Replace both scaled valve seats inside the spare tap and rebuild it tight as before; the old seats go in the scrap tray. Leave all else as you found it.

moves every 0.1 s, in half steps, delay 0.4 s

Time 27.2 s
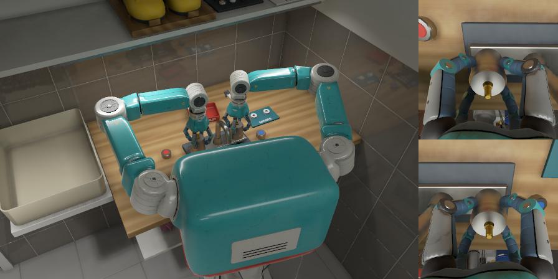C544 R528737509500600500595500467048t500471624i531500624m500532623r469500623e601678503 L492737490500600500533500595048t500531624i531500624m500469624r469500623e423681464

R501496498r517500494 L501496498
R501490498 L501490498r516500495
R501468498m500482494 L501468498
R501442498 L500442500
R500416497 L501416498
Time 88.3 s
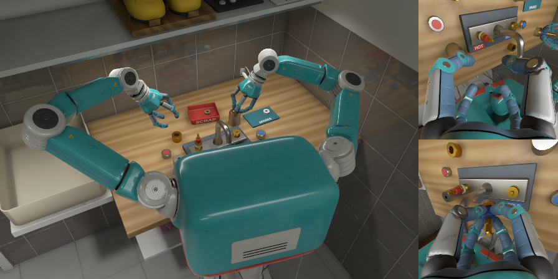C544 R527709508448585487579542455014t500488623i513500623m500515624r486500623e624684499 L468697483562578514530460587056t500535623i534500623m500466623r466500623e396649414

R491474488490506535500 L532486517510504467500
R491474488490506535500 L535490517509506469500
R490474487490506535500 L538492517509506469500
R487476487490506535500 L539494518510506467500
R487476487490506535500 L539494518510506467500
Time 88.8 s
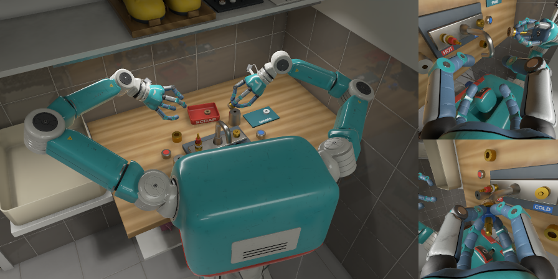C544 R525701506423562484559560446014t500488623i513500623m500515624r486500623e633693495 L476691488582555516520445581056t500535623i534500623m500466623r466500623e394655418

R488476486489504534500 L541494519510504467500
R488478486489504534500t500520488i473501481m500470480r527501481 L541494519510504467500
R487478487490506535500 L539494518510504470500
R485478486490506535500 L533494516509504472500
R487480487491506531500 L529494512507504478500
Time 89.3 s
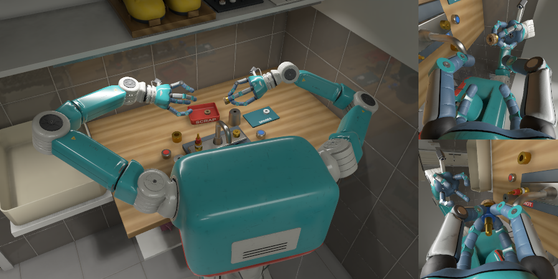C544 R521693503405528485532571437014t500488623i513500623m500515624r486500623e636704492 L489689494596523515505434575056t500535623i534500623m500466623r466500623e393667428

R493486492494502518500 L516496505504502488500
R498494496498500506500 L504496501501500496500
Ri473501481r527501481
Ri473501481r527501481 L500498497
R501498498i473501481r527501481
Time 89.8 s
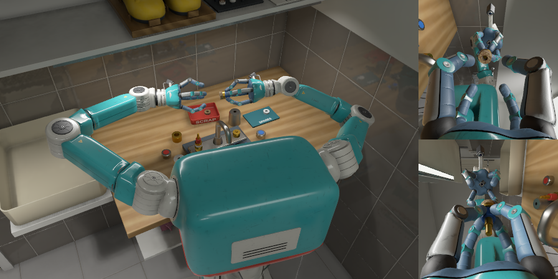C544 R518688501401501488509571430014t500488623i513500623m500515624r486500623e635716489 L497688498599501512492430571056t500535623i534500623m500466623r466500623e395680437

Ri473501481r527501481
Ri473501481r527501481 L507498498t500496501i495500500m500505500r505500500
Ri473502481r527501481 L518500499
Ri473502481r527502481 L530502500t500496500i495500500m500505500r505500500
Ri473502481r527502481 L539502502t500494500i495500500m500505500r505500500
Ri473502481r527502481 L540500503t500494500i495500500m500505500r505500500e521504529
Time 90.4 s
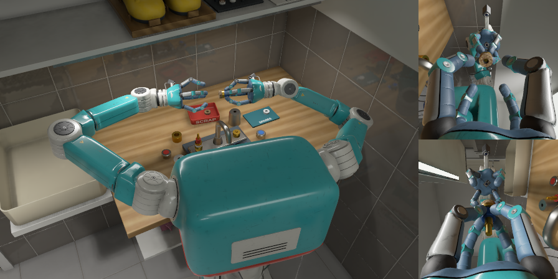C544 R518688501401500488508571430014t500488623i513500623m500515624r486500623e635716489 L497688498599500512492430571054t500534623i533500623m500466623r466500623e395681438

Ri473502481r527502481 L540498503t500495500i495500500m500505500r505500500e520500526
Ri473502481r527502481 L534498501t500494500i495500500m500505500r505500500e517498521
Ri473502481r527502480 L524500501t500494500i495500500m500505500r505500500
Ri473502481r527502480 L514498498t500495500i495500500m500505500r505500500
Ri473502481r527502481 L506496499t500494500i495500500m500505500r506500500
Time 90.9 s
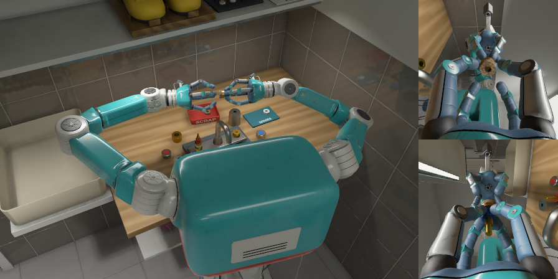C544 R518688501401500488508571430014t500488623i513500623m500515624r486500623e635716489 L507689499599500512492430570038t500525623i526500623m500474623r474500623e400682444

Ri473502481r527502481 Lt500494500i495500500m500505500r506500500
Ri473502481r527502481 Lt500500499i495500500m500501500r506500500
Ri473502481r527502481 Lt500495497i494500497m500507497r506500497
Ri473502481r527502481 Lt500488494i485500492m500517492r516500492
Ri473502481r527502481 Lt500482491i477500486m500525486r524500485
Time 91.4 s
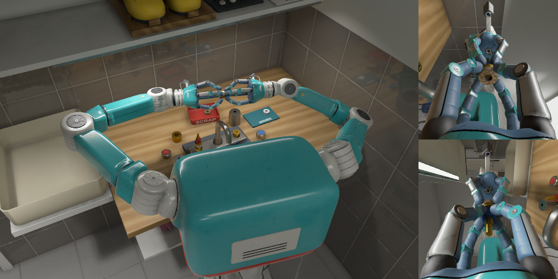C544 R518688501401500488509570430014t500488623i513500623m500515624r486500623e635716489 L511689500599501512492430570025t500518624i519500624m500480624r481500624e401682446

Ri473502481r527502481 Lt500481490i475500485m500526484r526500484
Ri473502481r527502481 L500498497
Ri473502481r527502481 L495498496t500483491m500527484
Ri473502481r527502481 L488498496m500526485
Ri473502481r527502481 L478498496
Ri473502481r527502481 L469498494
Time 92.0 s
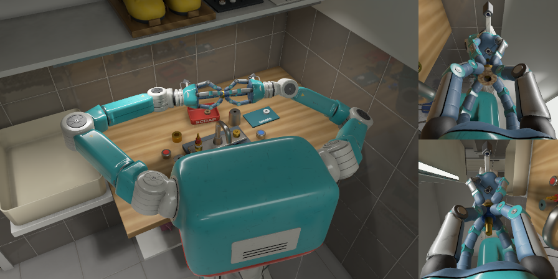C544 R518688500401500488509570430014t500488623i513500623m500515624r486500623e635716489 L511689499599500512492430570022t500516623i517500622m500480623r483500623e402682446

R509502505503500492500i473502481r527502481 L470500497500500503500
R519508517506498482500i473503481r527503481 L476504504501500508500
R530514530509496472500i473503481r527503481 L485508513501498516500
R533518536510494467500i473503481r527503481 L491512521498496526500
R535516537510494465500i473503481r527503481 L494516528497494533500
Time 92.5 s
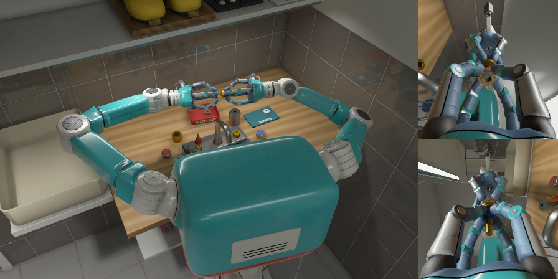C544 R518689501401502488510571430014t500488623i513500623m500515624r486500623e636715489 L505690499599501512492430571022t500516623i517500622m500480623r483500623e399681443

R537516537510494465500i473503481r527503481 L494518531497494536500
R536518535511494466500i473503481r527503481 L496520532497494536500i476499486m500527484r524499485
R535518537510494465500i473503481r527503481 L496522532497494536500
R535518537510494465500i473503481r527503481 L494522534496494538500t500484491i476499486r524499485
R533518536511494466500i473503481r527503481 L494522534496494538500i476499486r524499486e555436517
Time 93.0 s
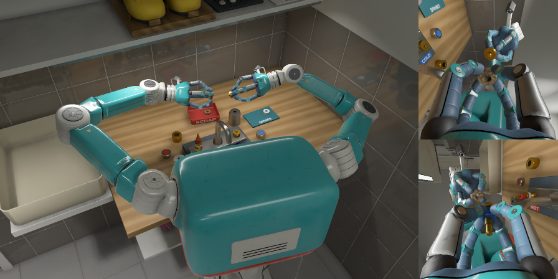C544 R528695512408536484537569439014t500488623i513500623m500515624r486500623e638705491 L501695507594529516509431572022t500516623i517500622m500480623r483500623e403668443

R535518537511494466500i472503481r527503481 L497522533499494537500i476499486r524499486
R535518537511494466500t500519489i472503481r527503481 L498520532499494537500i476498486r524498486
R532518534510494465500i472503481r527503481 L497522530496494538500i476498486r524498486
R530514530511496466500i472503481r527503481 L497522530496492538500i476498486r524498486
R525512527511496466500i472503480r527503481 L497522530499492537500i476498486r524498486
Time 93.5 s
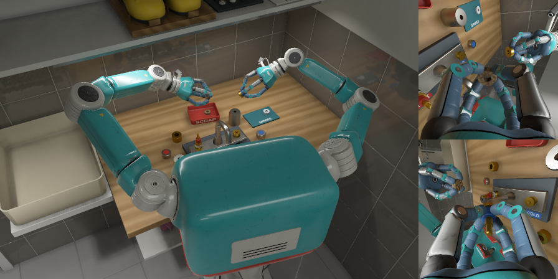C544 R537701521423562484560560447014t500488623i513500623m500515624r486500623e635695494 L500702515580556520526438574022t500516623i518500622m500480623r483500623e416652448

R523512523511494466500i472503480r527503481 L496524528499494537500i476498486r524498486
R522514524511494466500i472503480r527503481 L496530532497494536500i476498486r524498486
R523516526510496467500i472503480r527503481 L495542539497494533500i476498486r524498486
R530524530508496471500i472503480r527503480 L493554548497494533500i476498486r524498486
R538536539508496473500i472503480r527503481 L490568555497494536500i476498486r524498486
